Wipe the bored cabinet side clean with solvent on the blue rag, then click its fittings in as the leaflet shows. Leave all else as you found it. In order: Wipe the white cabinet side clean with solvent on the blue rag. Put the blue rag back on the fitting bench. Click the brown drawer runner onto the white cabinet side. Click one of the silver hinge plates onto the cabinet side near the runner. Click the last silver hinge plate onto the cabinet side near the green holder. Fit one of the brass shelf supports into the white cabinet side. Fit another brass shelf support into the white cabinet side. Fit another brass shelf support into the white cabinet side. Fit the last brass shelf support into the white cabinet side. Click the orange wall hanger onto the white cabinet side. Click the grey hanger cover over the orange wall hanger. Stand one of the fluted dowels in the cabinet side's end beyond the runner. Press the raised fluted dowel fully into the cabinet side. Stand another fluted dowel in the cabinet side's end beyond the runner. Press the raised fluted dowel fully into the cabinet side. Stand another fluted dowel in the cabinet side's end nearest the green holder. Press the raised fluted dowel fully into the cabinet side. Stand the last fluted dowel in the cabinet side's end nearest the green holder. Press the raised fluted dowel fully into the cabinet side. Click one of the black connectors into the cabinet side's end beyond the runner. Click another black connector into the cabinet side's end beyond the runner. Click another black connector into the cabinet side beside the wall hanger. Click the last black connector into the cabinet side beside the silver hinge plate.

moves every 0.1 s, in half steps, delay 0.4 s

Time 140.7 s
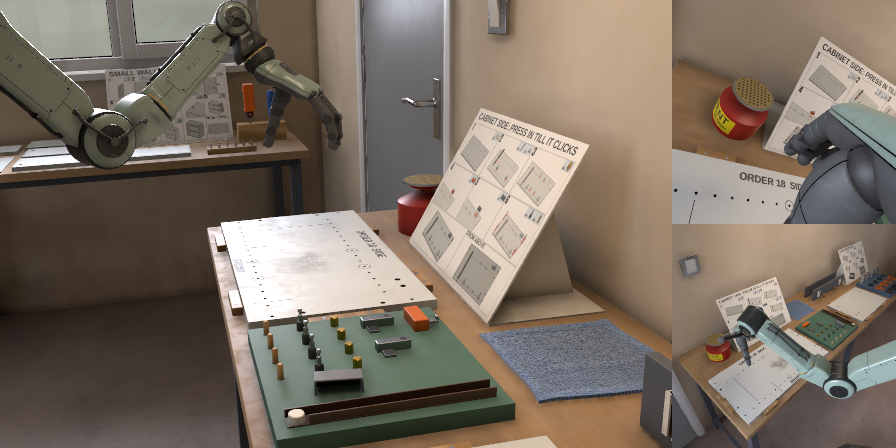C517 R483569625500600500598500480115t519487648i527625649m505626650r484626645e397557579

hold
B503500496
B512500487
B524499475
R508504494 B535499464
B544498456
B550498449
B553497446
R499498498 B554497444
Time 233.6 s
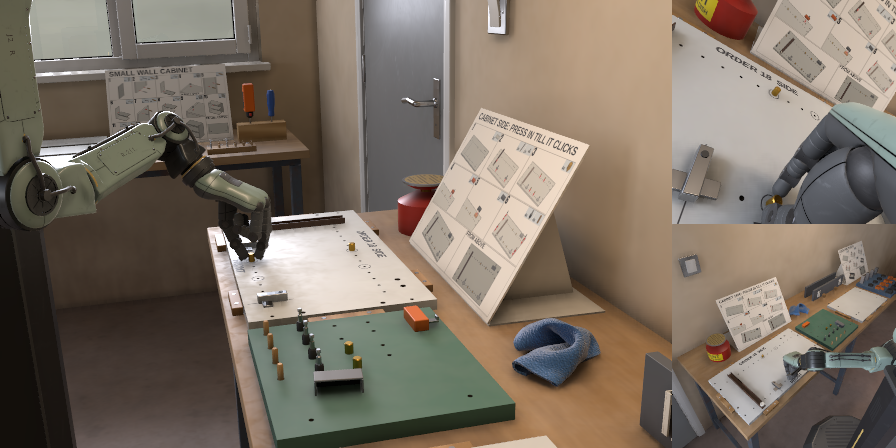C517 R459613582507600499599493489003t521540648i522570651m508554576r486552568e389563503

R530442451500512500500t499501500m500500504r500500505
R541458431500516500500i500499500m500500503
R547478420500518500500m500500503r500500502
R548492414500520500500m500500503
R550498413499520498500m500500503
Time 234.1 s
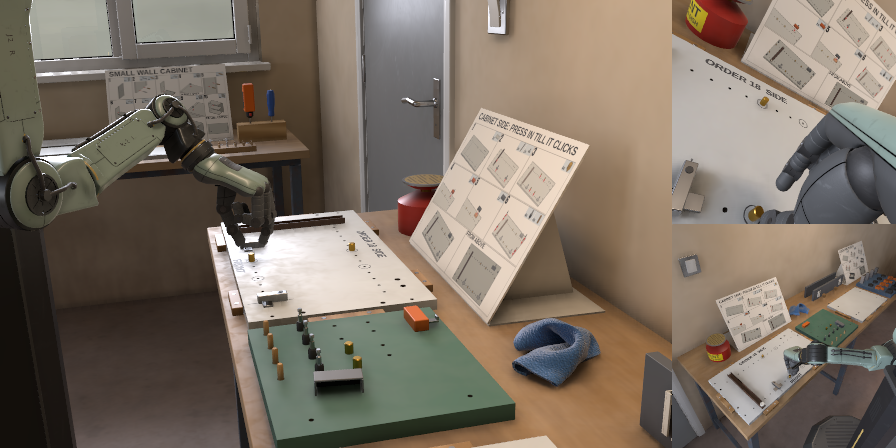C517 R461604580507600499599493486012t520534648i521578650m508553584r487549576e389563503

R550500413497520499500
R547500413497518499500
R544500412499516498500
R542502409499514498500
R542502409498510497500
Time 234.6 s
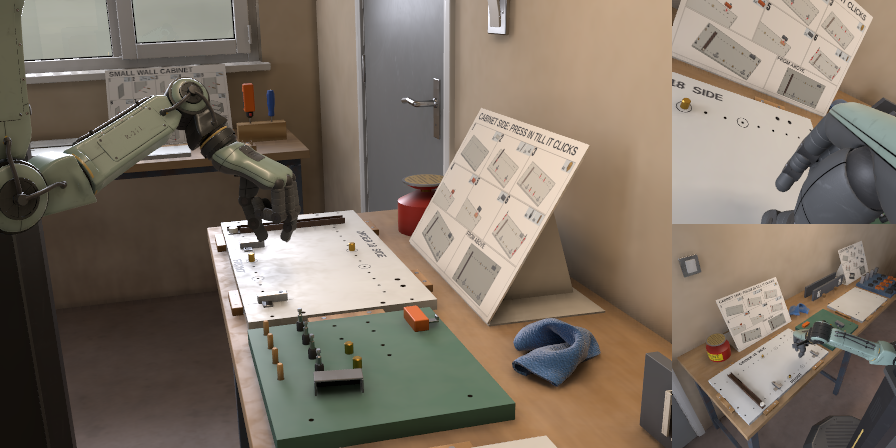C517 R474597558506600499595494470010t520535648i521577650m508552588r487549579e385562501

R539502408498506497500
R534502407
R531500407
R528500406
R527502407499496498500
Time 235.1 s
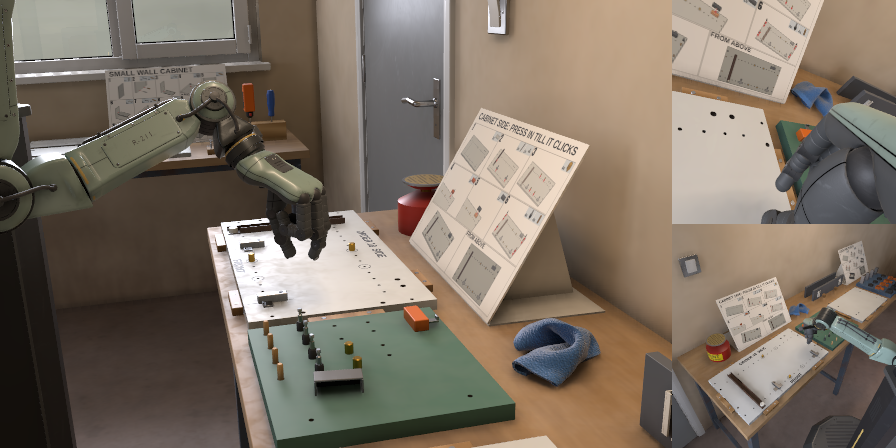C517 R486597533505600498590494457010t520535648i521577650m508553589r487549579e381562502

R525502408499494498500
R525500408497494499500
R527500407497494499500
R524502407499494498500
R518510427499496498500
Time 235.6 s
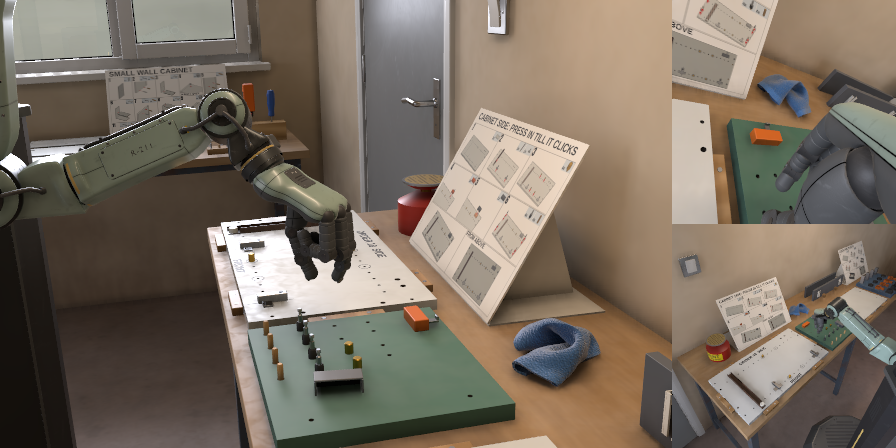C517 R495597507506600499590494458010t520535648i521577650m508553589r487549579e380562506

R510520457
R505516482
hold
hold
R499522503
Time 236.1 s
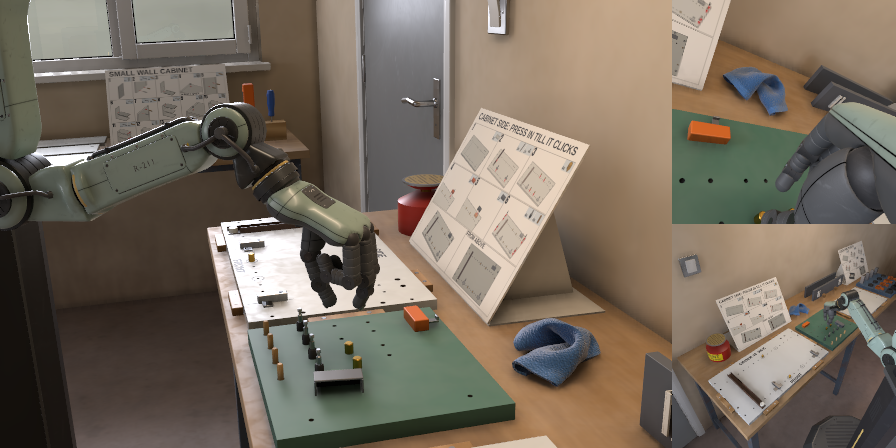C517 R502598483506600499593494463010t520535648i521577650m508553589r487549579e387563509

R499544503500498500500
R498550501
R500542500499500498500
R500526500
hold
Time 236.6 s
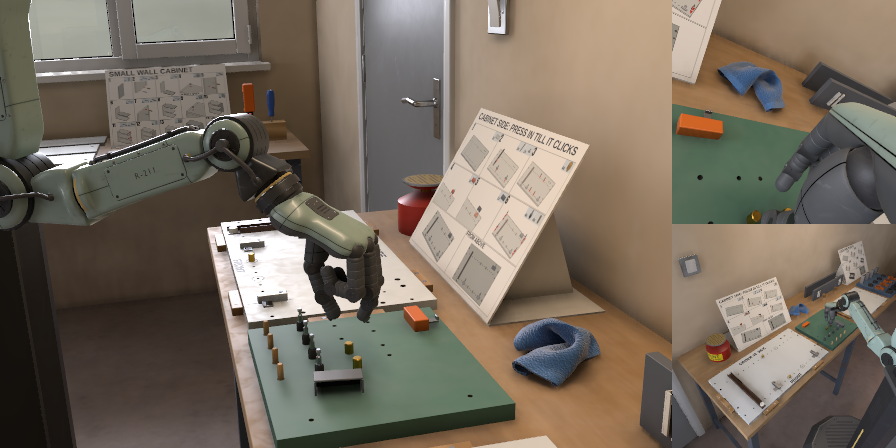C517 R503602481506600498593494463010t520535648i521577650m508553589r487549579e387563509

hold
hold
R500502500t500502501i501496500
R500504500t500504500i501495500
Rt500504500i501494500
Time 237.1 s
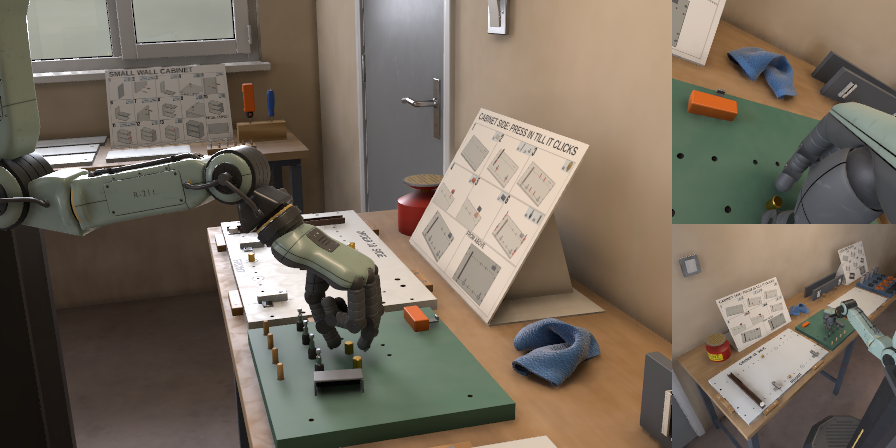C517 R503611481506600498593493464010t520535648i521577650m508553589r487549579e386562509

Rt500505500i500495500
Ri500495500
Rt499504500i500494500
Rt500501499i500498499
Rt500505498i501495498m500500499r500500499
Rt501509497i502492496m500499496r500500496
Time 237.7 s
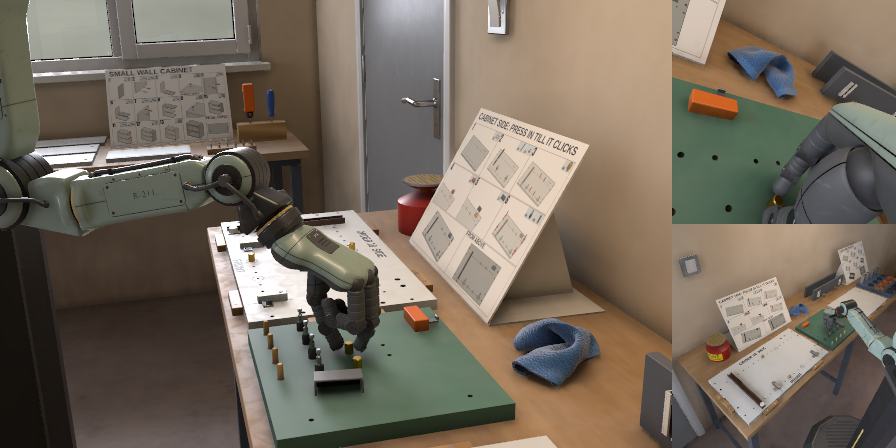C517 R503611481506600498593493464003t520539649i522571650m508553589r487549579e386562509

Rt501511497i502490497
Rm500500496r500500496
Rm500500496r500500497
R500498500t502509498m500500496r500500497
R500488500m500500496r500501497
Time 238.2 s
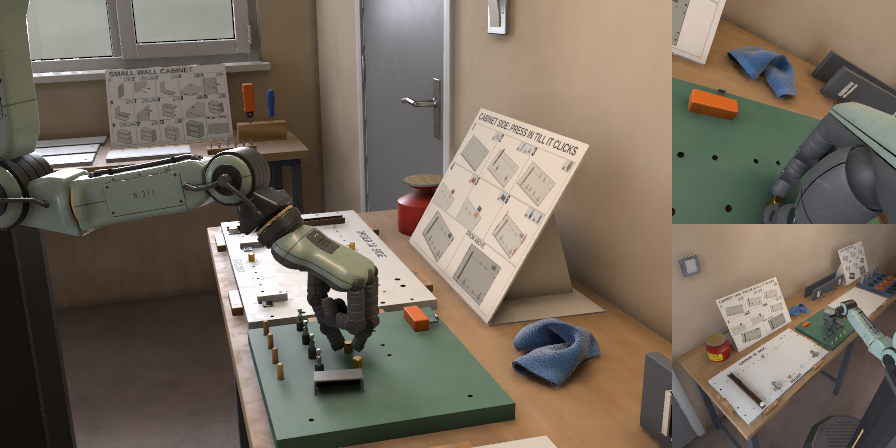C517 R503611481506600498593493464000t519541648i522568650m508552588r487549578e386562509

R500476500
R501454502t502509497m500500496r500501497
R503436508
R505438535m500501497r500501497
R507450568
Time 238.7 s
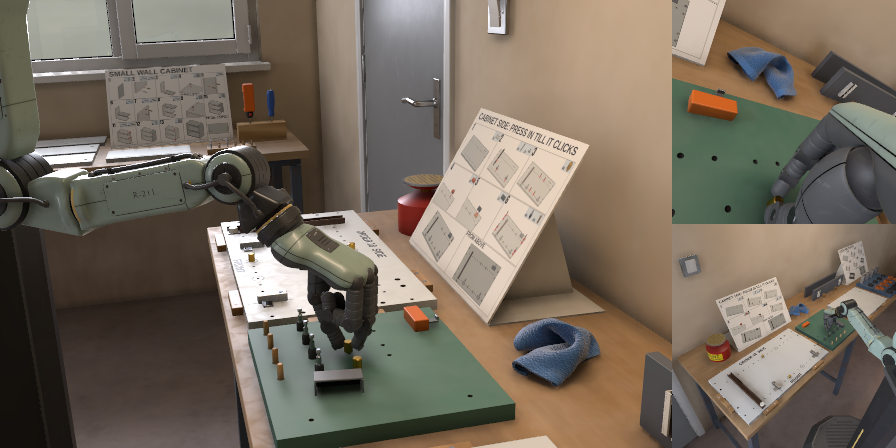C517 R503610481507600498593493464000t519542648i522568650m508552581r487549572e386562509

R510470590
R512490600
R513500605
R510502604
R512500603
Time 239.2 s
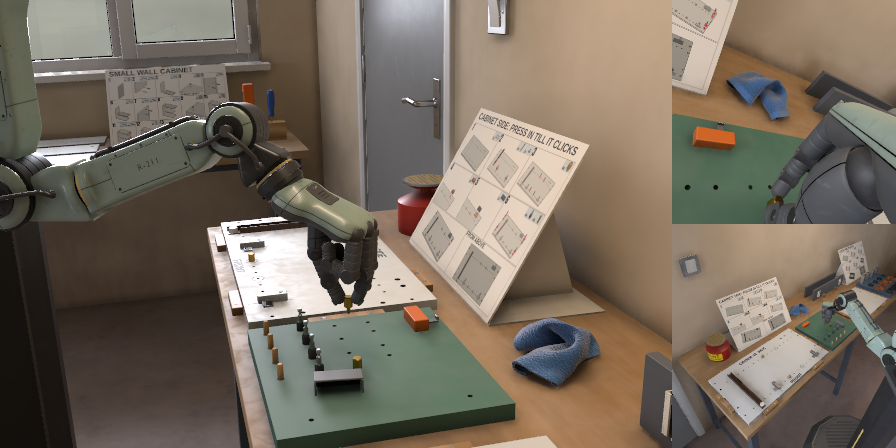C517 R503596489507600498593493463000t519542648i522568650m508553577r486551568e387563508

R512500603t503509498i501491497m500501499r500501499
R512500603
R512500603
R512500603
R511500601
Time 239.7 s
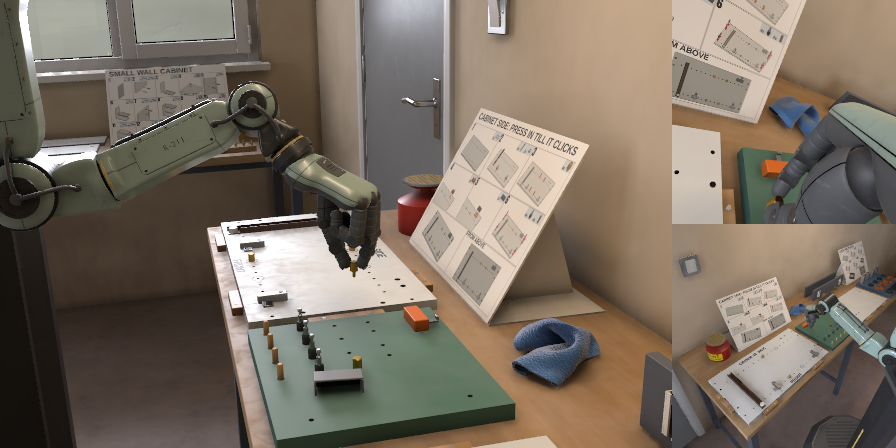C517 R506595518507600497593493463000t519542648i522568650m508553577r486551568e392563508

R511500601
R512506600
R510528590
R509550574
R505558543
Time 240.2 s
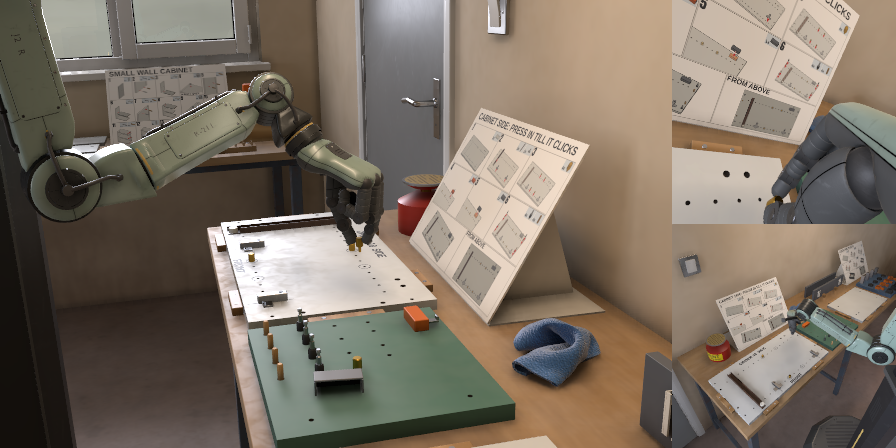C517 R509595547507600497593493463000t520542649i522568650m508554576r486552567e403562514

R501552512
R499532498
hold
hold
R500506500
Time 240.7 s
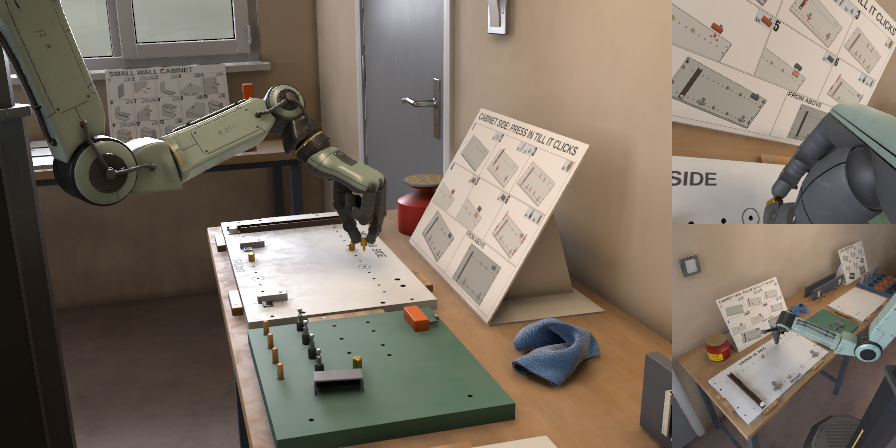C517 R511604569506600497593493463000t520542649i522568650m508554576r486552567e411559524

R500510500
R500508500
R501506497
R499506498
R500508500
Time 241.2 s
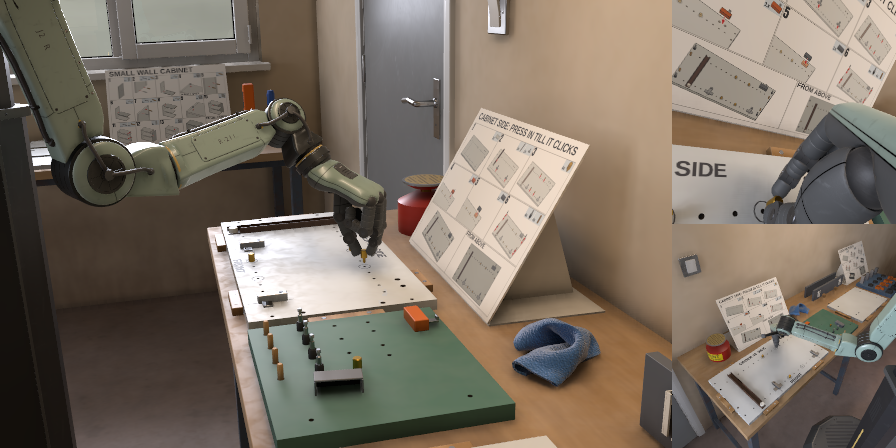C517 R511609569506600498593493464000t520542649i522568650m508554576r486552567e411560523

hold
hold
hold
R500504500t502507498i501493498
R500508500t501502499i500498499
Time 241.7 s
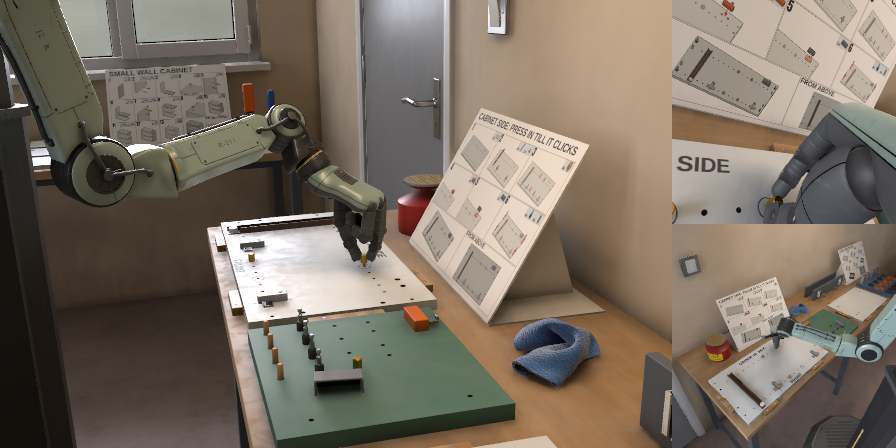C517 R511611569506600498593493464000t520542649i522568650m508554576r486552567e411560523

R500506500t500499500i500501500
R500504500
Rt500499500i500501500
Ri500501500
Rt500497500i500503500
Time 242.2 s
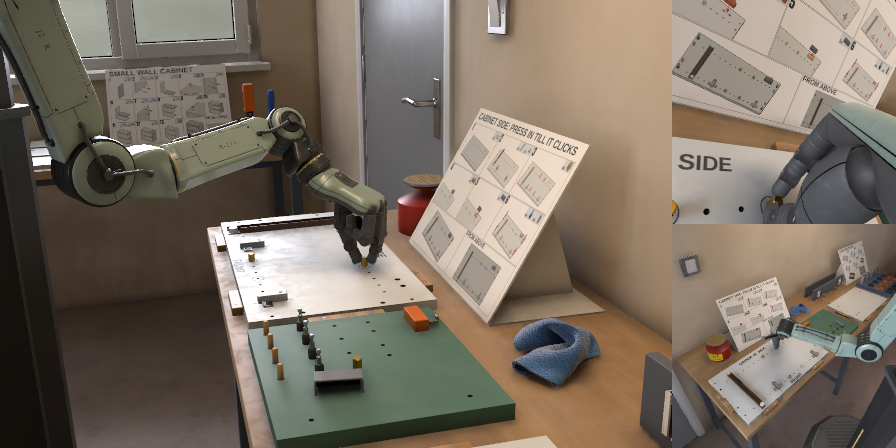C517 R511612569506600498593493464001t520541648i522568650m508554576r486552567e411560523

R499494498t500494500i499507500m500499503r500499504
R499474498t500495500m500499504r500497507
R499454496t500498500m500499509r500497508
R499438477m500499505r500498507
R496436452t500501500m500500503r500500505
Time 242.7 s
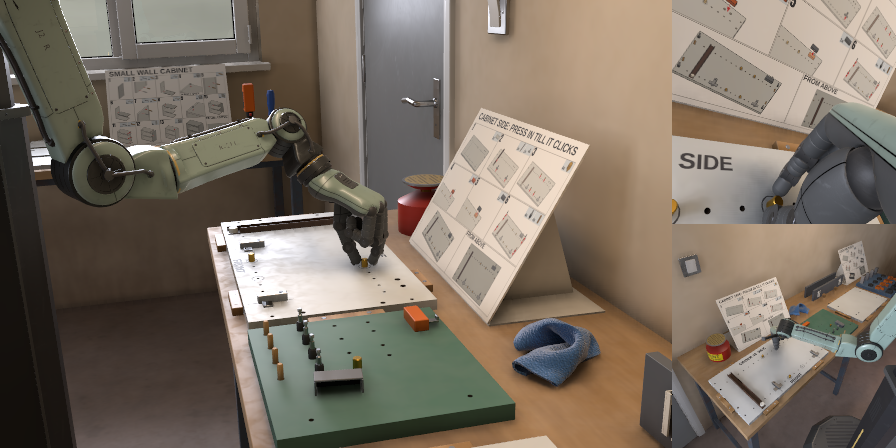C517 R511612569506600498593493464005t520538649i522571650m508554576r486552567e411560523

R494456424m500500503r500500504
R492482406m499501504
R493496401m500500503
R493500401m500500503
R492500399
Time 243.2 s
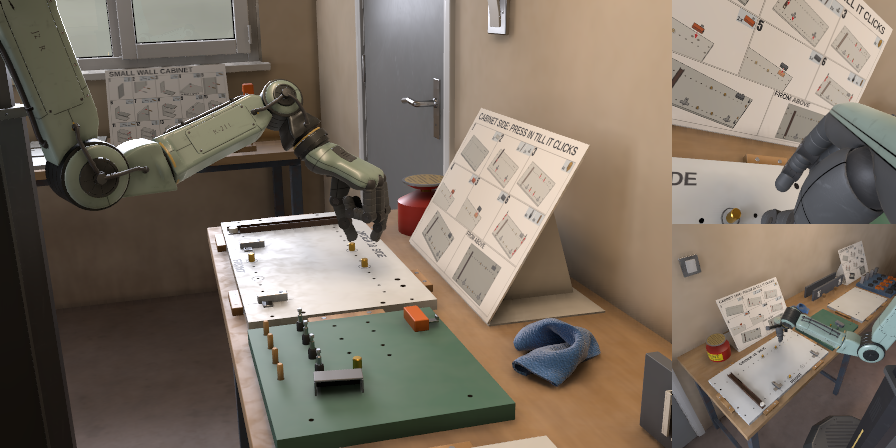C517 R511598561507600498593493464010t520535649i521577650m508553584r487549578e409560521

R493500401m500500502
R493500401
R492500399
R492500402
R492500402
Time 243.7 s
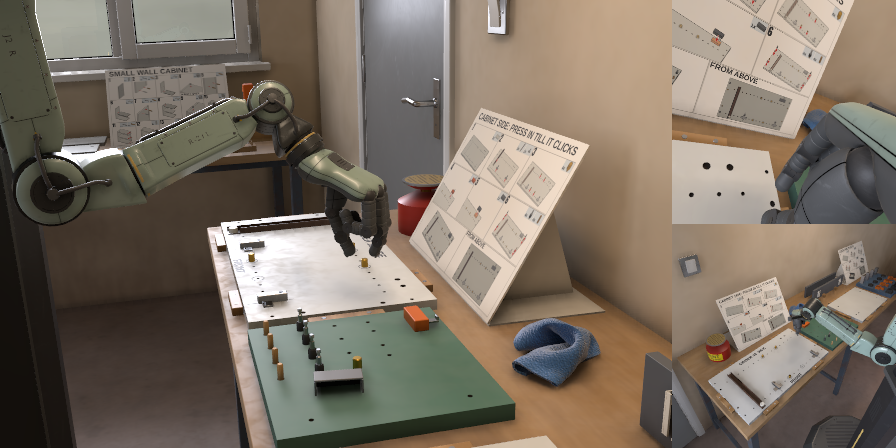C517 R509597533506600499593494464010t520535649i521577650m508553589r487548580e399562511

R493500401
R493502401
R493500401
R493500401
R493500401
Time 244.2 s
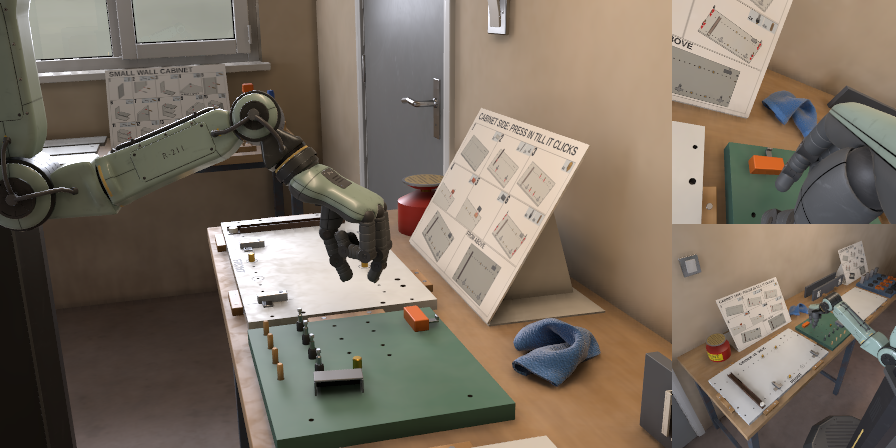C517 R507597505506600499593494464010t520535649i521577650m508553589r487548580e391563508

R492502406
R494510434
R497518463
R499514484
hold
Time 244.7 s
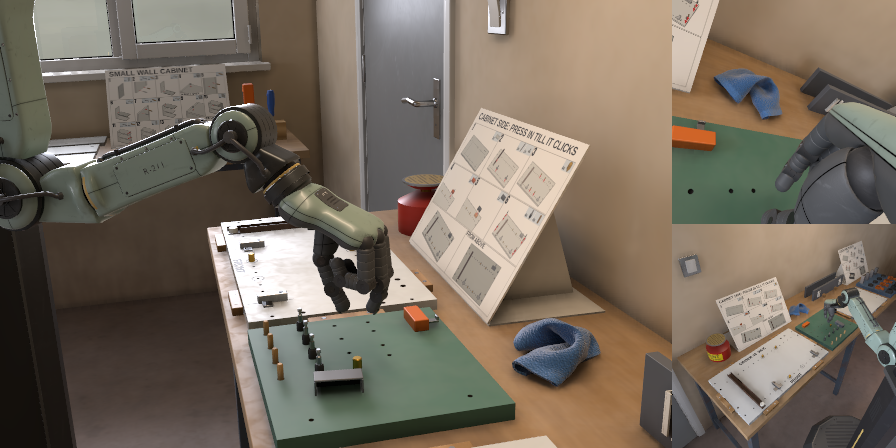C517 R506597477507600499593493464010t520535649i521577650m508553589r487548580e391563508

hold
hold
R499522503
R499544503
R500550500
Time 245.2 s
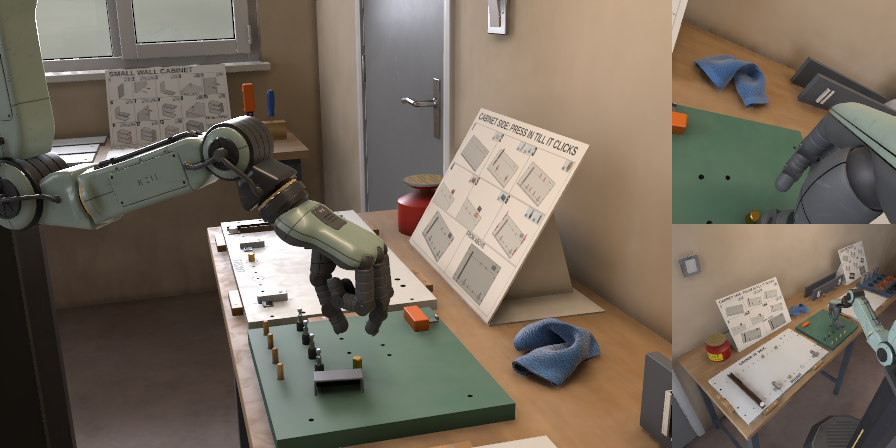C517 R505600470507600498593493464010t520535649i521577650m508553589r487548580e393563507

R500542500
R498526501
hold
hold
hold
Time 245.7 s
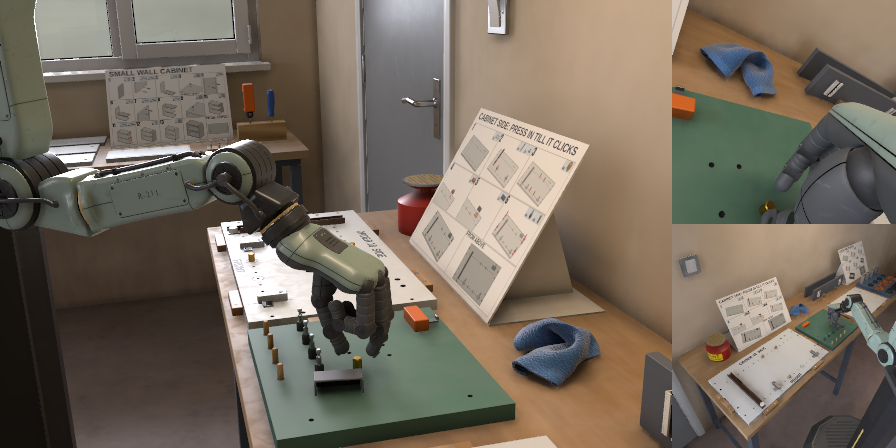C517 R505609470506600498593494464010t520535649i521577650m508553589r487548580e392563508

R502502499t500501500i500497500
Rt499505500i500494500
Rt500505500
Rt500504500i501494500
Rt500504500i501494500
Rt500504500i501494500
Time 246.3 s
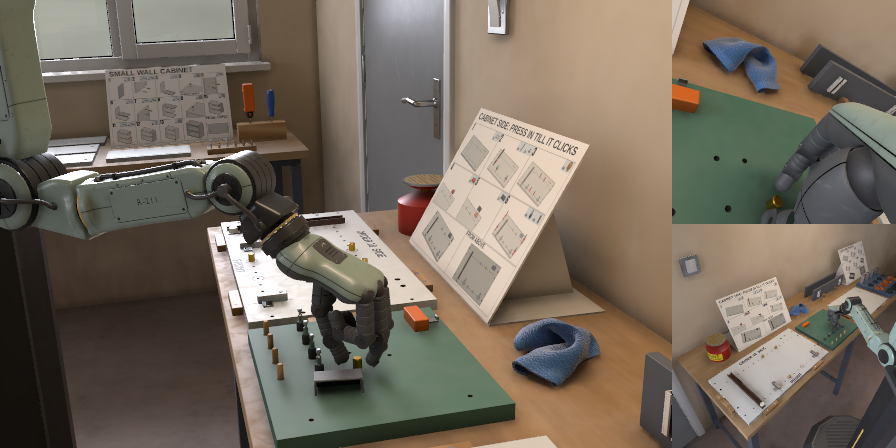C517 R505611470506600498593493464010t520536649i521576650m508553589r487548580e391563508

Rt500501500i500497499
Rt501505498i501494497m500500499r500500499
Rt501509497i501491496m500499496r500500496
Rt501511497i502490497
Rm500500496r500500496
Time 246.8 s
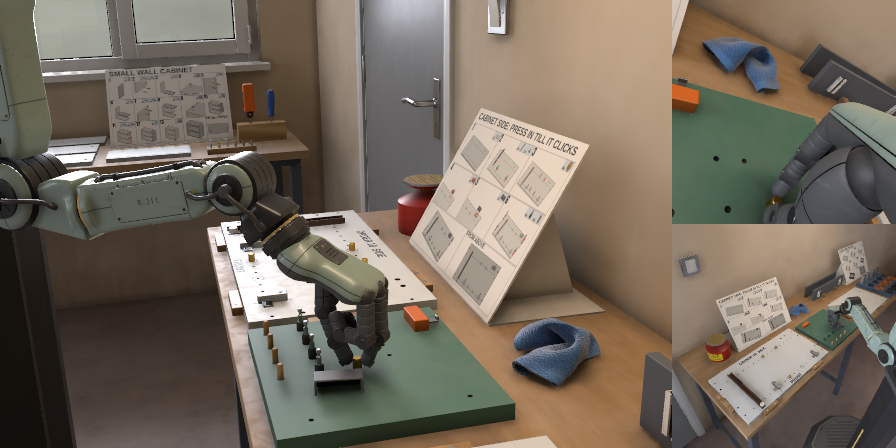C517 R505611470507600498593493464001t519541649i522569651m508553589r487548580e391563508

Rm500500496r500500497
Rm500500496r500500497
R500490500m500500496r500501497
R500474500
R500454500t503509497m500500496r500501497
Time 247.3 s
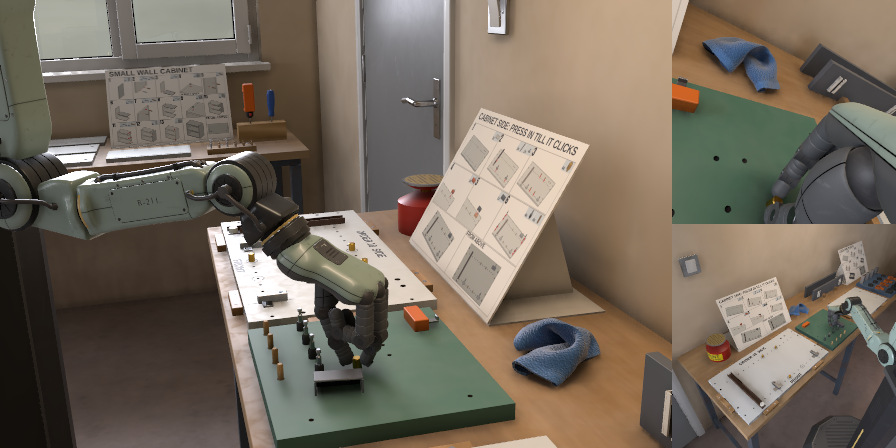C517 R505611470506600498593493464000t519542649i522568650m508552585r487548576e391563508

R500438507
R496438537501502502500m500501497r500501497
R493450568499506503500
R488472590498508501500
R482490599500508500500m500501499r500501499
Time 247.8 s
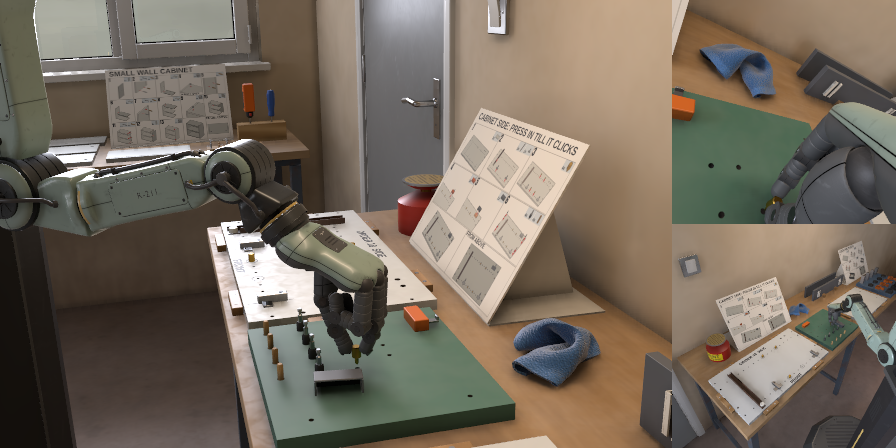C517 R505606470507600498593493464000t519542648i522567650m508552580r487550571e392563508

R476500601503508501500
R470502598503508501500
R466500596500506500500
R465502594501506502500
R464502590503506501500
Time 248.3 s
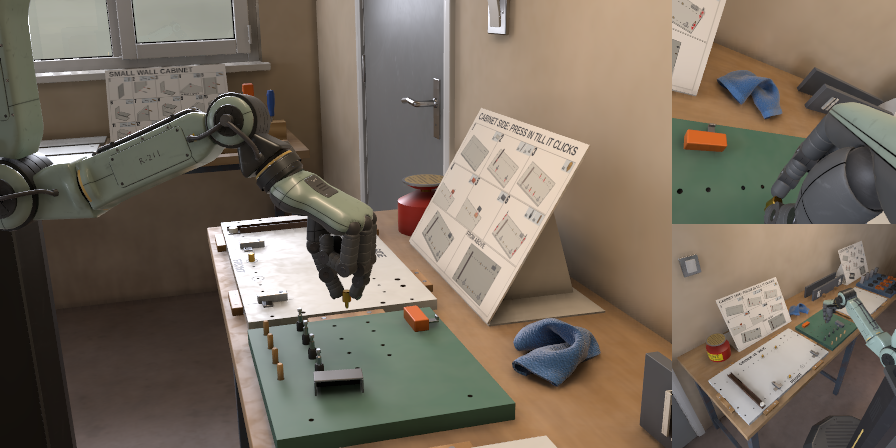C517 R502594489506600497591493458000t519542648i522567650m508554577r487551568e387563508

R462502586501506502500
R461502585501506502500
R459502586502506503500
R456502585502508503500
R453502585501508502500t504510498
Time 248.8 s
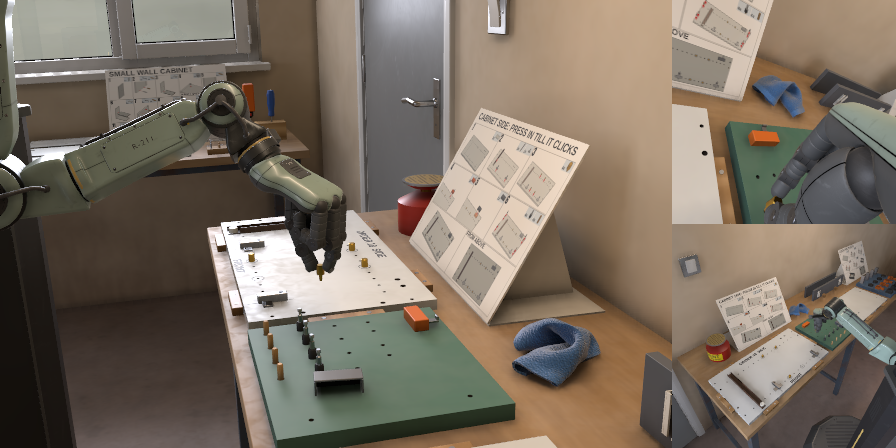C517 R492594515507600496587492452000t519542648i522567650m508554576r486551568e380562504

R448502584501506502500
R442504583502506503500
R442516578502506503500
R446538570502506503500
R460556551
